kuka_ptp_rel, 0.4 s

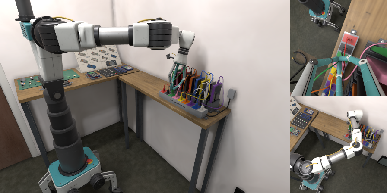R joints 95 47 -101 81 104 -97 46, 576 -351 940, -30 2 -95, 93 -22 -30, 0, tips 0 -3 201, 5 4 201, -7 7 200. Torso joints 379. Base. Camera -151 -924 1358, 58 66 -47, 75 -66 0

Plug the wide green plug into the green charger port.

PTP_REL {A1 -0.79, A2 1.85, A3 0.56, A4 2.14, A5 -0.71, A6 2.60, A7 -0.12}
GRIP(7.0)
